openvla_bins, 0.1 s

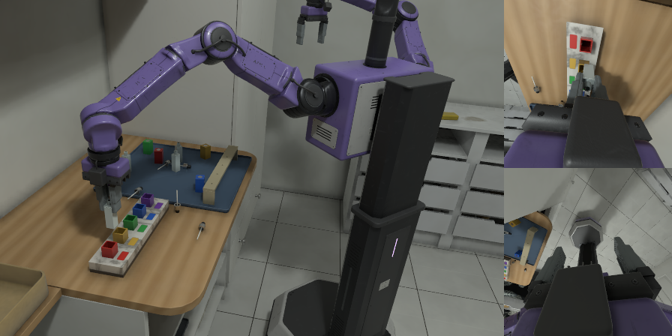R 223 -486 1589, -7 89 46, 84 -20 51, 94. L -340 89 999, -6 88 46, -97 -16 17, 21. Base. Camera 704, 6 -89 -46

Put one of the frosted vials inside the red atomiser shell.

128 128 128 128 128 128 255 128 135 127 128 126 127 40 128 128 128
